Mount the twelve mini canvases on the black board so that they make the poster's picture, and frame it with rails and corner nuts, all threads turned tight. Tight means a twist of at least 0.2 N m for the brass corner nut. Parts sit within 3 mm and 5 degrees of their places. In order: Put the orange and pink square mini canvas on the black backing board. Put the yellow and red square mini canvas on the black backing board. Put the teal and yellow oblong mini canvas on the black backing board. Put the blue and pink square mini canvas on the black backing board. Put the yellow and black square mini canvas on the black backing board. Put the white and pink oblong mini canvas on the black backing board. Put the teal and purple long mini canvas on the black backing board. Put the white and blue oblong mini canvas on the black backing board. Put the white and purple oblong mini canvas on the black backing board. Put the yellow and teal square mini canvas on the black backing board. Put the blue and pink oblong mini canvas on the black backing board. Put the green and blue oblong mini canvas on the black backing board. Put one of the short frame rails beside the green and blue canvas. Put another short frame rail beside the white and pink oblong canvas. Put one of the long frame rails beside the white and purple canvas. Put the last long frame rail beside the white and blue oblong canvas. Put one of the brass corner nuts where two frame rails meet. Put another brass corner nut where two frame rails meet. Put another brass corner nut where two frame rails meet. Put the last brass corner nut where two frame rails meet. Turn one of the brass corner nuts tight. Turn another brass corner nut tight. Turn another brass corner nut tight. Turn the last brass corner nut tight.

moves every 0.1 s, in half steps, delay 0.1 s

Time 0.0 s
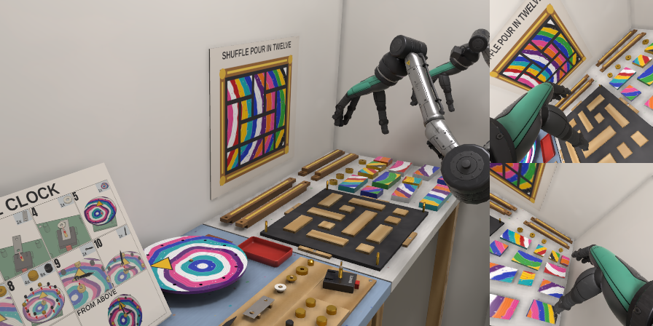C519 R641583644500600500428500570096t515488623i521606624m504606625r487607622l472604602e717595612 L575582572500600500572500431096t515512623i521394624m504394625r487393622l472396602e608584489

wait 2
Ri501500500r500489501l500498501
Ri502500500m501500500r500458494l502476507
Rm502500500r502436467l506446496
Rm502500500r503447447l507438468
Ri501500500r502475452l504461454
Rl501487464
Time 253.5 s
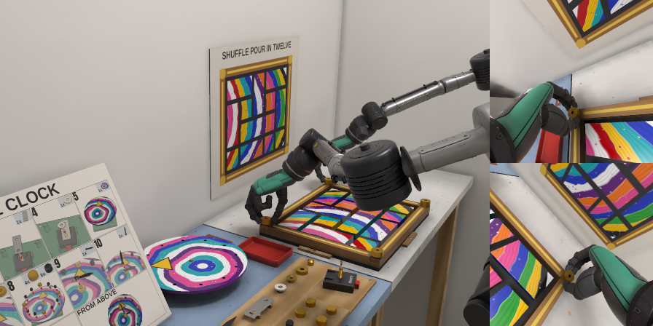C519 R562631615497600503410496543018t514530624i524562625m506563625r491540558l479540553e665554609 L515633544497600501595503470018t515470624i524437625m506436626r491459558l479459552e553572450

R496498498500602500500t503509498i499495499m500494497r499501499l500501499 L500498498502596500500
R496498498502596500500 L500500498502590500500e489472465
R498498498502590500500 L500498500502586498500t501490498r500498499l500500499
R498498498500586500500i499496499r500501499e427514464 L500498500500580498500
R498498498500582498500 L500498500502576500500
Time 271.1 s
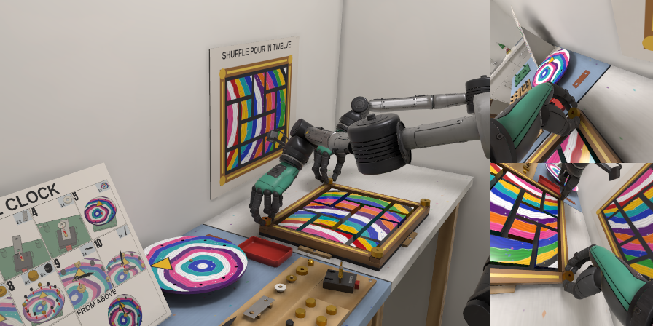C519 R563631615498600500407498463018t515531624i524563626m506565625r490540564l479539558e666568606 L515633544497600499585503552017t516469624i523437625m506436625r490460564l479460557e558568475

R500500498500580500500t501508498i498493498r500500497l501501497 L500500496500580500500t499489497r500500497l501499498
R500500498500578502500r500500497e520498504 L498500496500580500500r500500497l500500498
R500500498500580502500r500500497l500500498 L498500496500582500500t498489497r500500497l500500498
R500500498502584500500 L498500496500584500500
R498500500502590500500r500500497l500500498 L498500496500590500500t497489497r500499497l500499498e486484429
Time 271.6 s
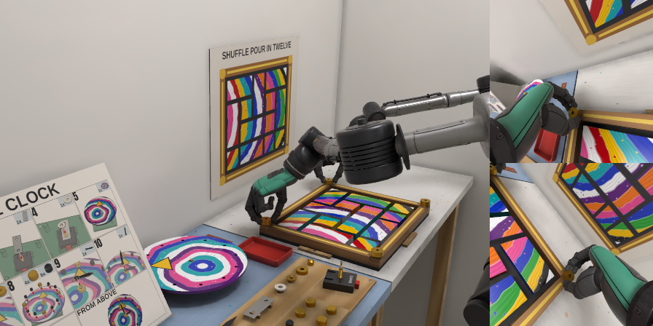C519 R563631615497600502406497533018t515531624i524563626m506565625r491540560l479540554e670567606 L515633544497600501599503483017t517469624i524437625m506436625r490460560l479460554e551564455

R498500500502598500500 L498502496500600498500
R498500500500602500500e438526475 L498502496500604498500e488466449
R498498500500592500500r499501499l500501499 L498502496500592498500t497490497r500499499l500499498
R500498500502576498500 L498502496500576498500
R500500500500568498500 L498502496500568498500
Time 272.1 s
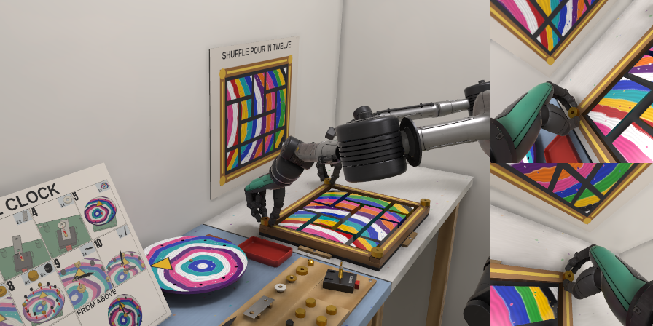C519 R562630615498600504459496591018t515531624i524563626m506565625r490540558l479540552e657574601 L515633544499600501555501416017t515468624i524437625m506435625r490459557l478459551e548558445

R500500500500566498500m500496499r500501499l500501499 L496502498502566500500r499499499
R500498500500564498500 L498500498502566500500
R500498500502564498500e439500463 L498498500502566498500
R500500500500564498500r500502499 L498498500502566498500e513546537
R500500500500560500500 L498498500502564498500
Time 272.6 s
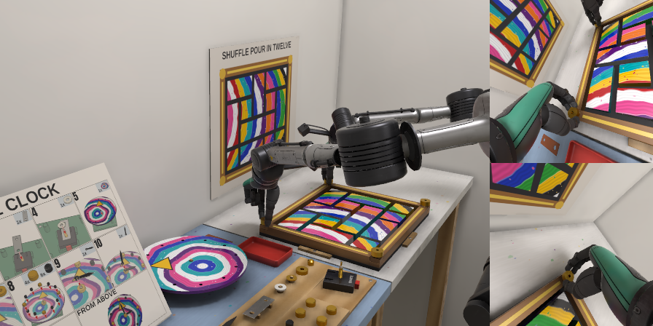C519 R562630615501600504516496599018t515530624i524563626m506564625r490541556l478542551e642575591 L515633544501600502500502400017t515469624i524437625m506435625r490458556l478458551e550564449

R500500500500556500500 L498498500502560498500
R500500500500536500500 L500498502502540500500
R500500500500516498500
hold
hold
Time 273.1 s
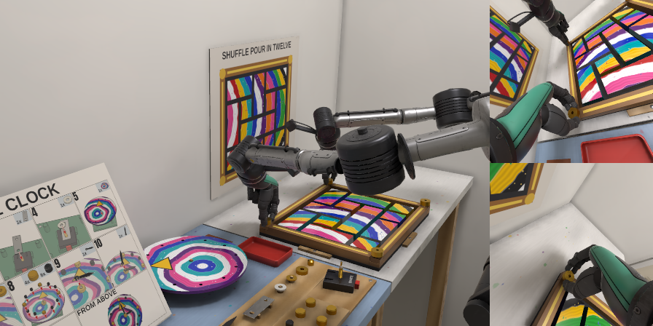C519 R562630615502600503547496588018t515530624i524562626m506564625r490543556l478542551e634575585 L515633543501600503466503406017t514469624i524438625m506436625r490458556l478458551e552567456

Lt498493499i500502500m500504499r500499499
Lt498493498r500499500
R500498500500498500500t501505499i499496499m500498499 Lt499496499i500501500m500503499
R500498500502496500500t500501500i500499500m500499500 L498498500500496500500t500499500i500500499m500500499r500501500
R500498500502482502500t500499500i500501500m500501500 L498496500498480500500t500500499i500499500m500499500
R500498500500452502500t500498500i500502500m500502500 L498498498498450500500t500501500i500498500m500498500
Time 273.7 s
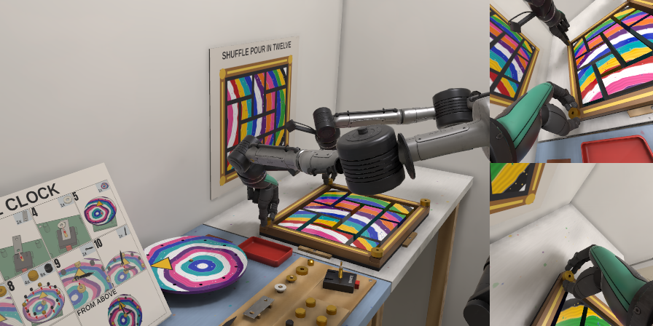C519 R562630615502600504542495590020t515529624i524563626m506565625r490543556l478542551e636575586 L514633544502600502471502404020t515471625i524437625m506435625r490458556l478458550e552567455

R502498498500426500500t500498500i500502500m500502500 L500500498498426500500t500501499i500498500m500498500
R502500498500420498500t500498500i500503500m500503500e574496554 L502500496500420502500t500502500i499498500m500497500
R502500498500424500500t500497500i500503500m500502500 L502500498500424502500t500503500i499498500
R502500498498428500500i500504500r500500501l500500501 L500500500500428500500
R502500498498428500500r500499502 L500500502500426500500i500499499
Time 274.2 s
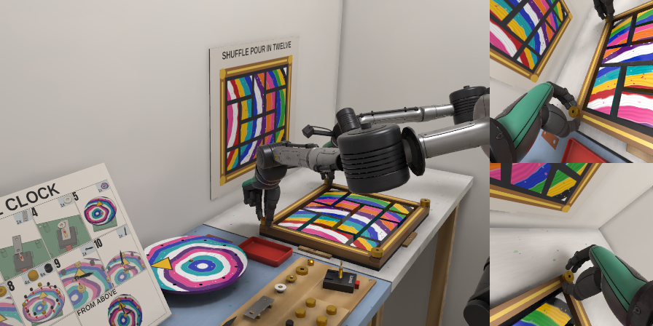C519 R562630615500600505479495598027t515526624i524567626m506568625r490543556l478542551e653575598 L514633543500600501534501406026t515474624i523433625m506432625r490458556l478458550e549561444

R502500500498424500500m500501500r500497503l501497503 L500500500502422500500
R502498500500420500500r500498506l500499504e564476531 L500498502502418502500
R502498500500412500500r500499504l501497504 L500498502500410502500i500501500
R502498500498400500500t500499500r500500503l500500505 L500498502500400502500r500500502l500501501
R502500502496400500500r500500502e540466521 L500500502500400502500t500501500i500500501r500500504l500501503
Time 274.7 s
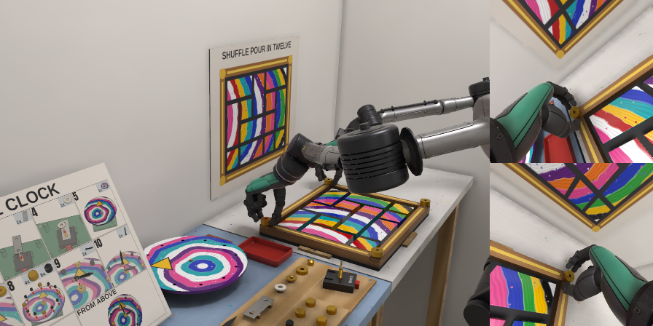C519 R562631614499600504418497557029t515525624i524569626m506569625r490540562l479539556e668569605 L514633543498600501589502455027t515474624i524433624m506431625r490458556l478458551e550565449

R502498504498412502500r500500502l500501503 L500500502500410502500i500499501r500499505l501503504
R500498506498422502500r500500502 L500500502498420500500r500501506l501502505e516512575
R500498504498426502500r500500502l501500501 L502500500498424500500i500499500m500499500r500500504l500501503
R500498504498426502500r500500502 L502500500498426500500l500500502
R498496504498426502500 L502500500498426498500r500500502l500500502
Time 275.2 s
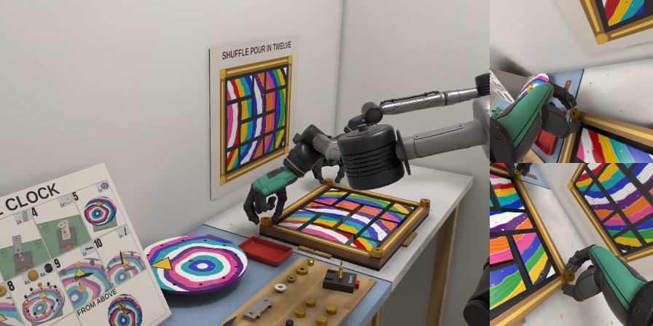C519 R563631615498600502401498488030t515524624i524569626m506569625r490540565l479539559e669565607 L514632544497600500597503525029t514475624i524431625m506431625r490459563l478461556e555569467

R498498502498428502500 L502502500498428498500
R498498502500434500500 L502502500498434498500l501500502
R500500500500448500500 L502502500498448500500r500501501l501500502
R500498500500470500500 L502498500498472500500
Lr500501501
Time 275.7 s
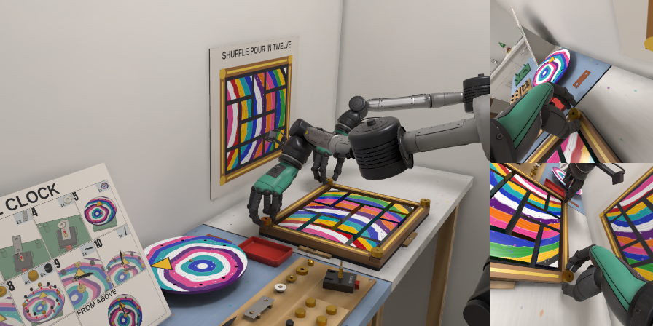C519 R562631615497600499419497442030t515524624i524569626m506569625r490540566l479539559e659569603 L514633544498600498574503567029t514475624i524431625m506431625r490460565l479461559e563569483

L502498498500498500500
hold
hold
Rt500504500i500494500m500496500 Lt501496500i500504500m500504500
R502498500500498502500t500505500m500495500 Lm500505500
Ri500493500m500495500 L500500500i500504500m500505500
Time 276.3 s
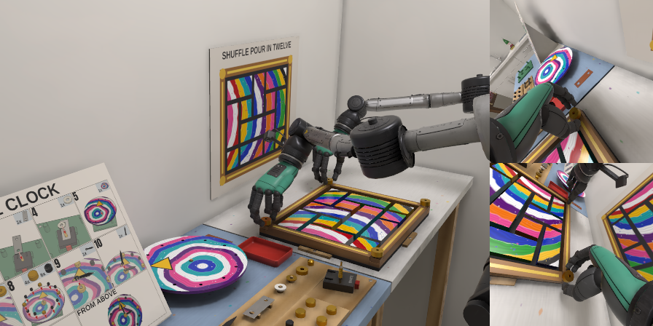C519 R563631615497600499419497441026t515526624i524567626m506568625r490540566l479539559e658569603 L515633544498600498573503568026t515473624i524433625m506432625r490460566l479461559e563569483

Rt500504500i500493499m500495500 Lt500497500i500505500m500505500
Rt500504500i500498499m501500500 Lt500501500m500505500
R500500500500506498500t500501500i499497499m500499499 L500500500500506500500i500501500m500502500
R502502500500534498500t501505499i499496499m500497499r500500499l500500499e531490512 L500500500500534500500t500496499i500501499m500501499e475496458
R502500500500564500500t501509497i499493498m499494498r500500497l500500497 L502502500500566500500t501490498i499502499m500502498r500500498l500500498
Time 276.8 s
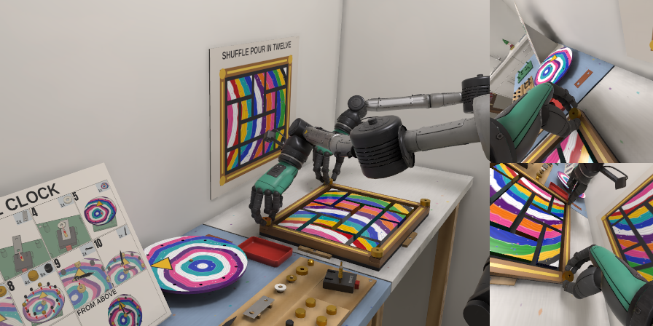C519 R563630615497600499417497444020t515529625i524562626m506565625r490540566l479539559e661568604 L514633544498600498576503565021t515473624i524436626m506437626r490460566l479461559e561569480

R502500498500580502500t501511497 L502500498502580500500t500495499r500500497
R502500498500580502500m500494497r500500497 L502500496500578500500t500495499l501500497
R502500498500576500500r500500497l501500498 L500500496500576500500i500503500m500504499r500500497e470488421
R500500498500574500500m500493497l501501498 L500500496500576500500t498494499i500504499m500505499r500500497l501499497
R500500498500576500500r500500497l501501498 L500500496500578498500t498493498
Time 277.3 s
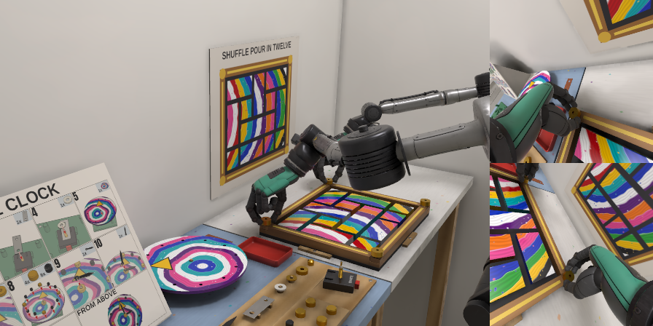C519 R563631615498600501400498507017t514531624i524561625m507565625r490540561l479540556e670564608 L514633544497600500600503504019t517471624i523437625m506437625r490460562l479461556e553567460

R500500498500582500500r500500497l500500498 L498500496500580498500t498491498i499504499m500505498r500500497l500500498
R500498500502586500500 L498502496500586500500t498491497i499505498m500506497r500499497l500500498e487480435
R500498500502594500500t502509497r500501498l500500498 L500502496500594500500l500500498
R500498500502598500500 L500502496500598498500m500506498r500499498l500499498e489468455
R500498500502588500500 L498502496502588498500t497492498r500499498
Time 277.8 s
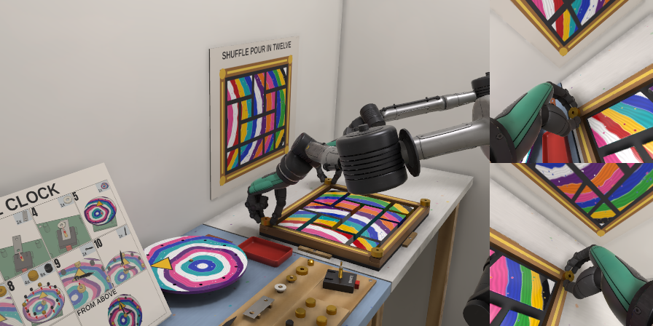C519 R562631615498600503432496574017t515531624i525561625m506565625r491540558l479540553e663569604 L515633544498600501575502434017t516469624i524437625m506436625r490459558l479460553e549562445

R500498500502576500500r499501499l500501499 L498500496502576498500
R500498500502570500500 L498500496502570498500
R500498500500568498500 L498500498500568498500r499499499l500499499
R500498500500568498500m500495498r500501499l500501499e437506463 L498500498500570498500
R500498500500570498500 L498498498502572498500
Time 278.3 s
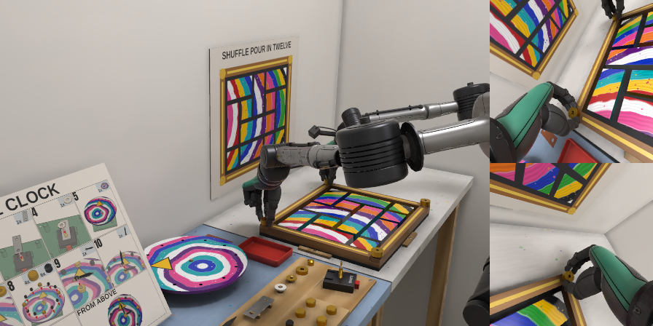C519 R562631615499600504492496600017t515530624i524561625m506564625r490542557l478541552e648574596 L515633544500600502518502402018t515469624i524437625m506436625r490458556l478459551e549562446

R500498500502568498500 L498498500502572500500e514538547
R500498500500564500500 L498498500502566500500
R500498500500552500500 L500498500502554498500
R500498498500530500500 L500498500502532498500
hold
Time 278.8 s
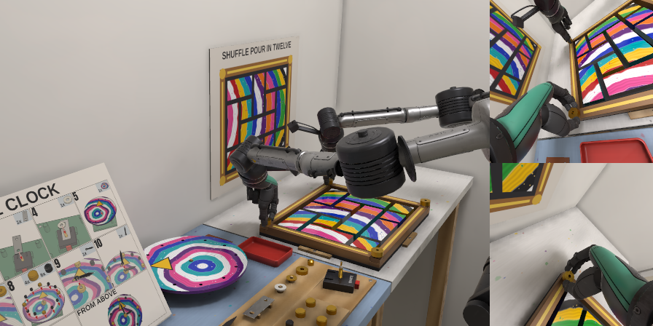C519 R562631615501600503544496590017t515530624i524561625m506564625r490542556l478542551e635574587 L515633544502600503464503407018t515470624i524438625m506437625r490458556l478459551e552568458

Lt499492498i500503500m500506498r500499499
Lt498494499i500502500m500504499
Rt501507498i499497499m500496499 Lt499496499i500501500m500503499r500499500
R500498498500496500500t500502500i500499500m500499500 L500496498t500499500m500501500r500501500
R500498500500484500500t500499500i500501500m500501500 L500496498498488502500t500500499i500499500m500499500
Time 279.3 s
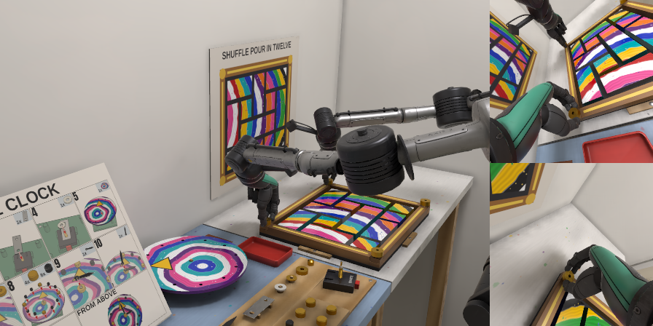C519 R562631615501600504545496589018t515530624i525562625m507565625r490542556l478542551e635574587 L515633544502600503462504408019t515471624i524438625m506436626r490457556l478459551e552568458

R502498498500454500500t500498500i500501500m500501500 L498498496498456502500t500501500i500499500m500499500
R502496498500428500500t500498500i500502500m500502500e568496553 L500498496498426502500t500502499i500498499m500498499
R504496498500418500500t500497500i500503500m500503500 L502500496500416500500t500503500i499498499m500498499
R502498498500422500500t500497500i500503500 L502500498502420500500i499498499m500497499
R502500500500426500500 L500502498502424500500m500498500e496488470
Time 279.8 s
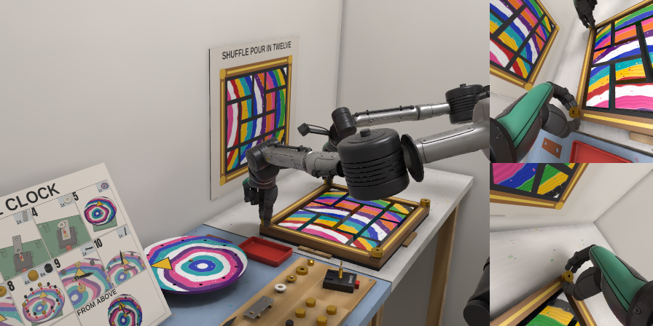C519 R562630615500600505490495599025t515526624i525565626m507568625r490542556l478542551e650573598 L514633543500600502517502401026t515474624i524433625m506433625r490458556l478459551e550564444

R502500500500426500500t500499500 L500500500500424500500i500499500
R502500500500424502500i500503500r500498503l500500502e566478533 L502500502500422500500
R502500500498422502500i499503500r500498506l501498505 L500500502500420502500
R502498502498414500500t500499500r500500505l500499503 L500500502502412502500
R504502500498402500500r500500503l501498505 L500498502502400502500i500501500
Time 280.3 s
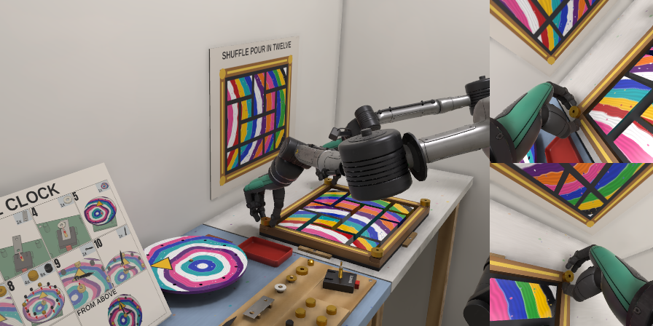C519 R562631615499600504429496570028t515525624i524569626m507569625r490541561l479540555e665569605 L514633543498600502576502435027t515474624i524432625m506431625r490458556l478459551e551566445

R502500500498400502500r500500502l500499504e538464521 L500498504500398502500t500501500r500502503l500501504
R502498504498412502500r500500502 L500498502500408502500i500499500r500501506l500501503
R500496506500424502500r500500502 L502500502498420500500i500499501r500501505l501502506e514512571
R500496506500428502500r500500502 L500500500498426500500r500498505l500500503
R500496506500430502500r500500502l501500501 L500500500498426500500i500499501r500499504l500500503
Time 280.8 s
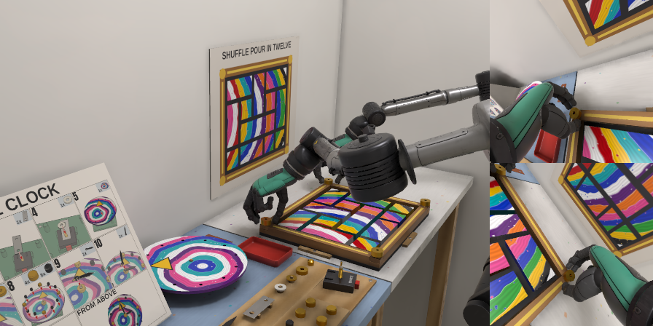C519 R563631615498600502400498501029t515524624i524569626m507569625r490541564l478539559e670563608 L514632544497600501600503507029t515475624i524431625m506431625r490459562l478460556e554571461

R498498504498430502500r500500502 L502500500498426498500l500500502
R498500502498428500500 L502500502498428498500
R500500500498432500500 L502500502498434498500r500501501
R500498500500442500500 L502502500498442500500r500501501l501500501e533488569
R500498500500464500500 L502500498500464500500
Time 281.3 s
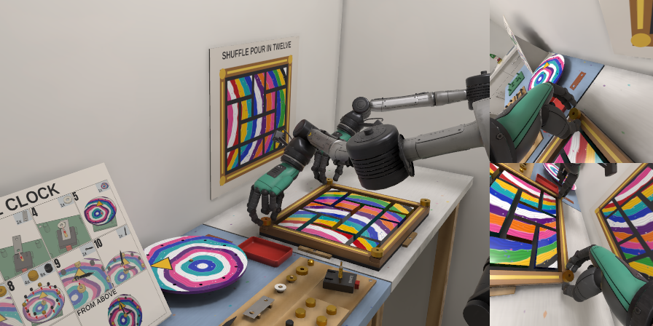C519 R563631615497600499417497445029t515524624i524569626m507569625r490541566l479539560e660567604 L514633544498600499578502562029t515475624i524431626m506431625r490459565l478461558e562571480

Lr500500501
R500500498500498500500
hold
Rt500502501i500496500m500497500 Lt500499501i500504500m500503500l500501501
R502500500500496500500t500504501i500494500m500495500 L500500502t500496501i500506500m500505500
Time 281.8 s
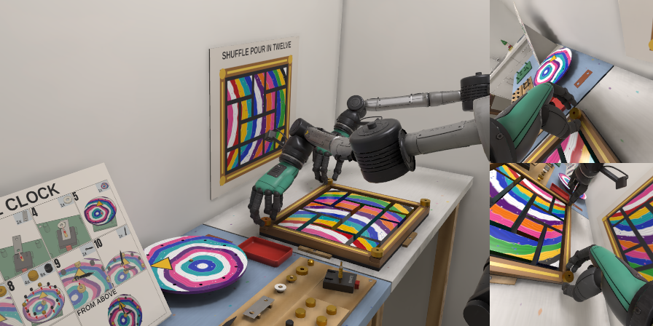C519 R563630615497600499420497440029t515525624i524569626m507568625r490541566l479539560e658567604 L515633544498600499574502567028t515475624i524432626m506432625r490459566l479461559e563571482

R502500500502494500500t500504500i500494500m500495500 L500502502498498500500t500496500i500507499m500505500
R502498500t500506500i500494500m500495500 Lt500494500i500507500m500505500
R502498500500498500500t500506500i500494500m499500500 Lt500494500i500502500m500505500
Rt500502499i500498499m500498499 Lt500497499i500502499m500501499
R500500500500506500500t501506498i499496498m500496498r500500499l500500499 L502500500500506500500t501493498i499503498m500502498r500500498l500499498
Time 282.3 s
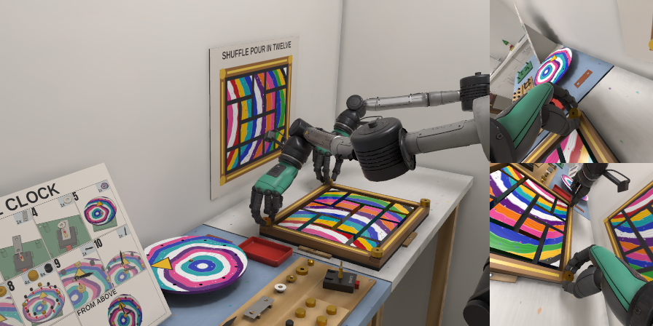C519 R563630615497600499422497437020t515529625i524563626m506565626r490541566l479539560e657567603 L514633544498600498574503567020t515471625i524437626m506437626r490460566l479461560e563571483

R500502502500534500500t501508497i499496498m500494498r500500497l500500497 L500500500500536500500t501489496i499506497m500504497r500500497l501500497
R502500502500566500500 L500500498500568500500m500506498
R502498498500582500500t501508498i499495499r500500497e564474523 L500498496502582500500r500500497l501499497
R502498498500580502500t501509498i499494498m500494498r500500497l501500498 L500498496500578500500i499505499r500500497l501499497
R502500498500574502500i499493498m500493497l501501498 L500500498500574500500m500504498
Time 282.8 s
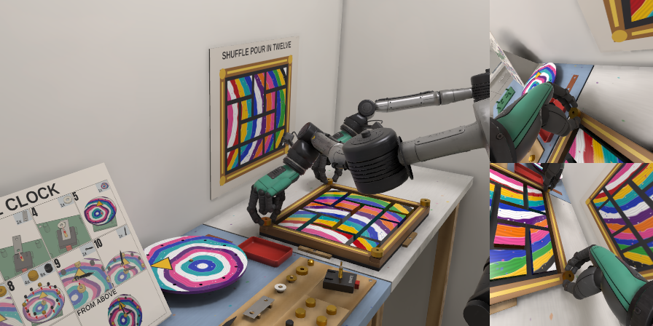C519 R563631615497600501401497484018t515531624i524562625m506565626r490541562l479539556e668564608 L514633544497600500597503522018t517470624i524438625m506438625r490460562l479460556e556572466

R502500500500572502500t501509498m500492497r500500497l501501498 L500500498500572500500t498490497r500500497l500500498e476486426
R502500498500572500500r500500497l500500498 L500498498500576500500
R500500500500576500500l500500498 L498498498500578500500r500499497l500500498
R500500500502580500500r499501497l500500498 L498500496500580498500
R500498500502590500500 L498500496500588498500e491478441
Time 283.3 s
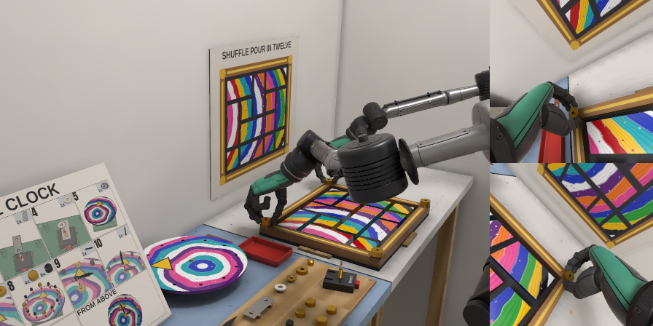C519 R562631615497600503412496548017t515531624i525562625m507565626r490541558l479540553e669564608 L514633544498600500590502457018t516470624i524438625m506437625r490459558l479460553e552569450

R500500500502596500500i498494498l500501498 L500502496500598498500r500499498l500499499e488464453
R500500502500592500500 L500500496502594498500
R500498502500582500500 L500500496502582498500
R502498502502574498500t500507498i499495498m499493497r500502499l500501499 L498500496502574498500t498492498m500506498r499499499l500499499
R502498500502570498500t500506498i499496499m499494498 L498500498502572500500
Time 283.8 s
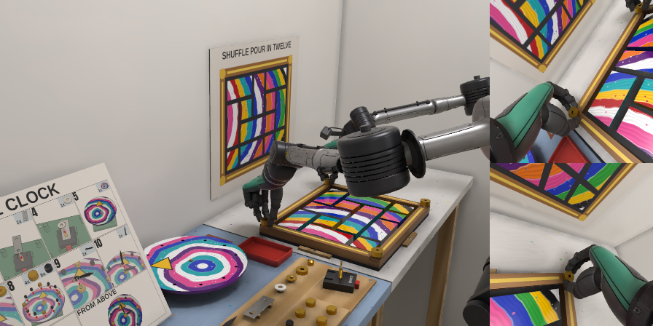C519 R562631615498600504469495595017t516530624i524562625m507564625r490542556l478541551e656570602 L514633544500600501535501406017t516469624i524437625m506436625r490458556l478459552e550563443

R502500500500570500500m499495498 L500498498502574500500
R500500500500572500500t500508498 L500498498502574500500
R500500500500570498500t500510498i499495499m500494498e433504457 L500498500502574498500
R502498498500564498500t500509498i499496499m500495498 L498498500500568498500
R502498498500552500500t500507498i499497499m500496498 L500496500500554500500
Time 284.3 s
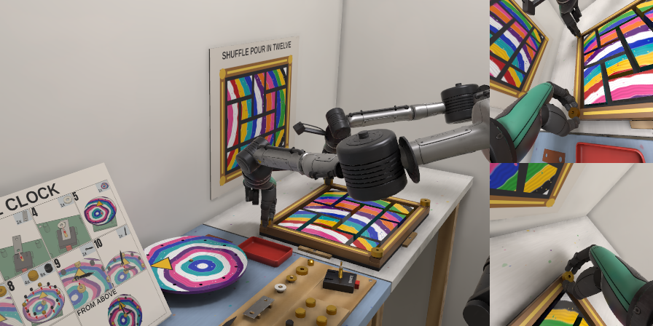C519 R562630615500600504529496596018t515530624i524561625m506563625r490543556l478542551e640573592 L514633544502600502473503404018t515470624i524437625m506436625r490458556l478458551e552568454

R502500500500528500500t500508498i499496499m500495498 L500496500502530500500
Rt500509498
Rt500510497m500494498 L500496500500500500500
Rt500511497i499495498
hold
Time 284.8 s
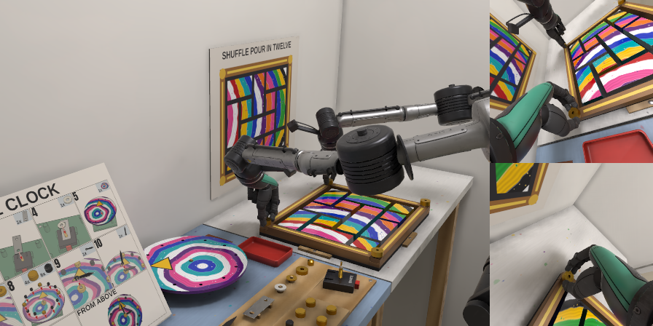C519 R562630615501600504541496591017t516530624i523561625m507563625r490543556l478542551e637573589 L514633544502600502461503408018t515470624i524438625m506437625r490458556l478458551e552568459

hold
R500498498500496500500t499509498i500496499m499495498 L500496498500496500500t500492498m500504499
R498498498500490500500t500504499i500498499m500498499 L500496498498488502500t500497499i499502499m500502499
R498498498500462500500t500499500i500501500m500501500 L500496498498462502500t500501500i500499500m500499500e492490453
R500498498500434500500t500499500 L500496498498432502500i500499500
R502498498500422500500t500498500i500502500m500502500 L502498498500418500500t500502500i500499500m500498500
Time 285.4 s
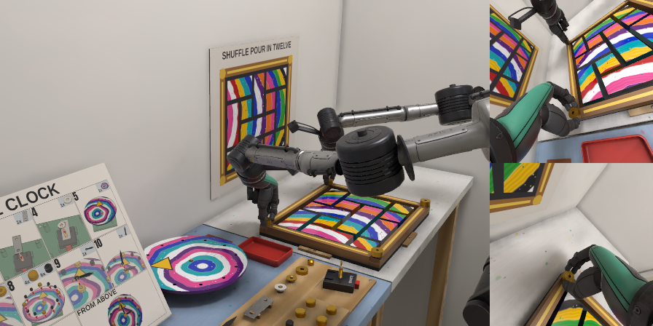C519 R562630615501600504526496597020t516529624i524563625m507564625r490543556l478542551e642572593 L514633544501600501478501402020t514471624i524436625m506436625r490458556l478458551e551566451

R502500498500424500500t499498500i500502500m500502500e568488548 L504502498500420500500t500503500i500499500m500498500
R502500498500428500500t499496500i500503500m500504500 L504502498500426500500t500504500i500497500m500496500
R500500498500430500500t500497500i499503500 L502502500500428502500t500502500i500497500
R502498498500430500500i500504500r500499502l500499501 L502500500500426502500
R502498500498428500500r500498504l500498504 L500500502502424502500
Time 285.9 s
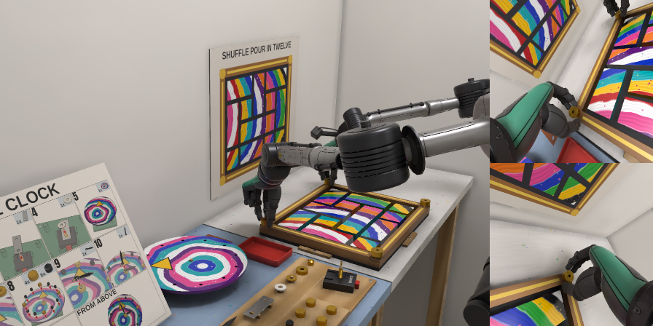C519 R562631615499600505462495593028t515525624i523567625m507569625r490543556l478542551e658570603 L514633543499600501544501410028t514474624i525432626m506431625r490458556l478458551e549561443

R502498500498424502500r500497505l501497504 L500498502502420502500i500499500r500501502l500501501
R502500500498412502500t499500500r500499506l501498505e554474522 L500498502502408502500t501501500i499499500r501503503l501503503
R504502500500402500500 L500500502500396502500r500502506l501502505
R502498502500408502500r500500504e529464516 L500498504500402502500r500501504l500501503
R500498504498420502500l500500502 L502502502498416500500r500500503l500500502
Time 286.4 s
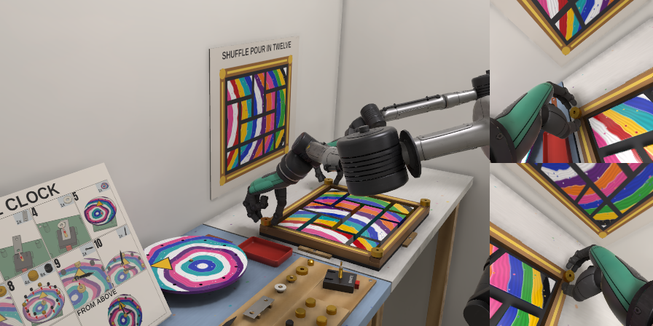C519 R563631615498600503409497541029t515525624i524569625m507569625r490541563l479539557e669563608 L514633544497600501595503468029t515475624i524431626m506431625r490460560l479461555e551567454

R500496504498428502500r500500502 L500500500498424500500r500500502l500500502
R500496504500430502500r500500502 L502502500498426500500r500500502
R500496504500430502500l501500502 L504502500498426500500r500500502e524506578
R500500504500430502500 L504500500498426498500r500500502l501500502
R498500500498434502500 L502500502498430498500r500500502
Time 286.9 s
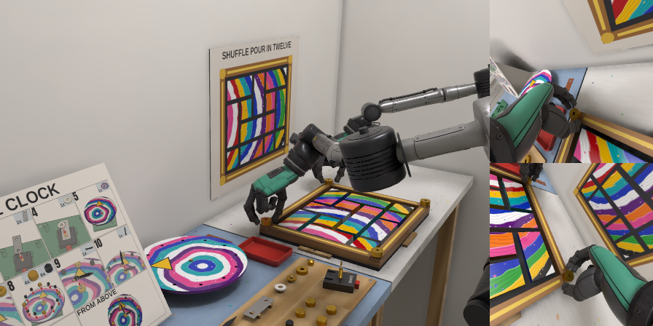C519 R563631615497600501402497479029t515525624i524569625m507569625r490540566l479539559e666564607 L514633544497600500594503533029t515475624i524431626m506431625r490460564l478461557e557569472

R498498500500438500500 L502502502498436498500r500500502
R500498500500454500500 L502502500498452500500l500500501
R500498500500476500500 Ll500500501
L502498498500494500500
hold
